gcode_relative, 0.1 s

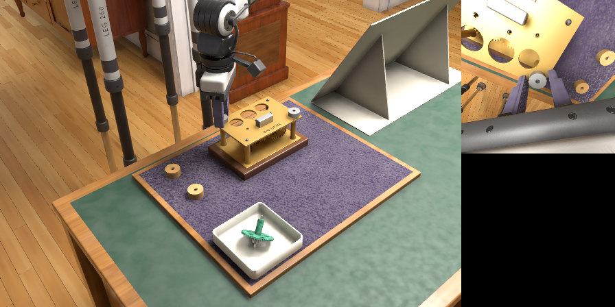R 692 -120 110, 0 0 -100, 69 -72 0, 32. Base. Camera 1427 -560 697, -66 41 -63, 56 83 -4

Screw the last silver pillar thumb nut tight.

G91 G1 X0.0 Y0.0 Z0.0 A0.0 B0.0 C0.0 S0.2
